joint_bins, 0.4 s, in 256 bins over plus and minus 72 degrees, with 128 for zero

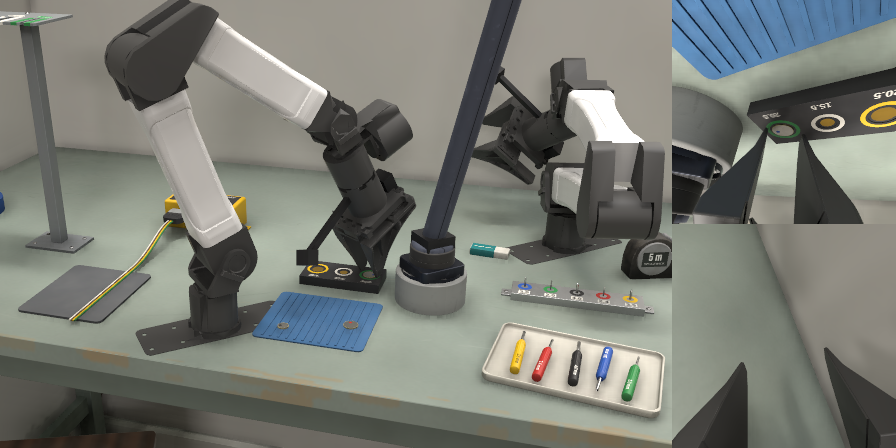R joints -29 -80 161 48 55 115, 256 -261 981, 83 19 -52, 49 -68 54, 75. L joints 87 -19 144 27 95 9, 83 54 868, 12 -46 -88, 97 24 0, 31. Camera -830 567 1368, 83 -41 -38, -45 -89 0

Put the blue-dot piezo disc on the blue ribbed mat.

128 128 128 128 128 128 255 128 128 128 128 127 128 62
